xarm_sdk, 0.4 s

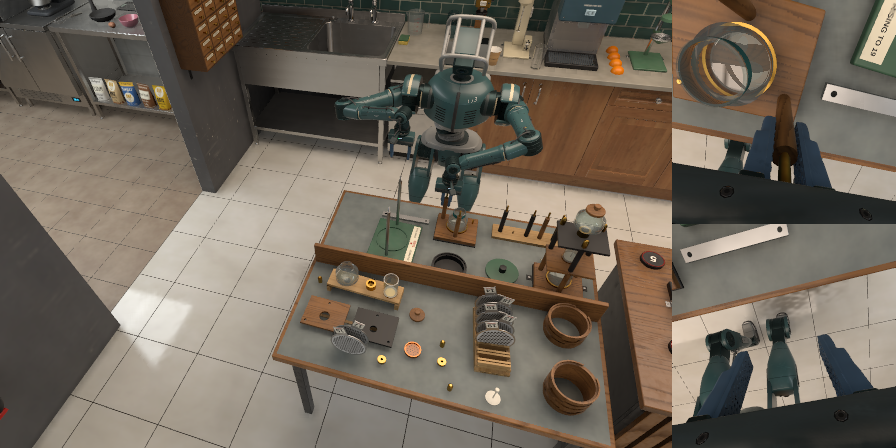R 310 -205 256, 1 0 -100, -1 -100 0, 65. L 428 32 123, 3 0 -100, 0 -100 0, 18. Base. Camera 1882 36 1480, -65 -24 -73, -29 95 -5
right.set_servo_cartesian([309.7, -204.6, 256.4, 179.9, -0.3, -0.5])
right.set_gripper_position(501)
left.set_servo_cartesian([427.8, 32.1, 123.1, -179.9, -1.6, 0.1])
left.set_gripper_position(137)
base.move(0.0, 0.0, 0.0)

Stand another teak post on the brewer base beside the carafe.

left.set_servo_cartesian([427.9, 32.1, 116.6, -179.9, -1.6, 0.1])
left.set_gripper_position(1)
base.move(0.2, 0.1, 0.0)
